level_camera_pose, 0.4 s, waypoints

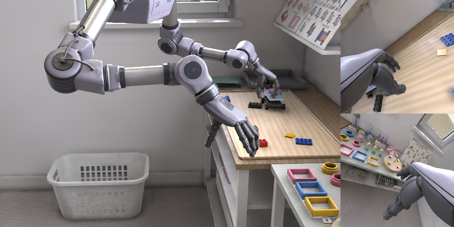R 151 477 1079, 0 100 0, 95 0 -31, 96, tips 15 -12 123, 26 105 124, 5 106 125, -16 106 122, -40 102 103. L 415 601 1900, 0 100 1, -100 0 -9, 46, tips 15 -16 124, 23 -77 126, 5 -77 125, -11 -40 66, -27 -38 60. Base. Camera 732, 0 34 94, 100 1 0
R538619520500600500595500469096t500500500i500500500m500500500r500500500l500500500 L604650725500600501400500491046t500500500i500500500m500500500r500500500l500500500 B500500500

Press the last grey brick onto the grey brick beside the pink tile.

L587667696500600500401500486045t500499500i500501500m500501500
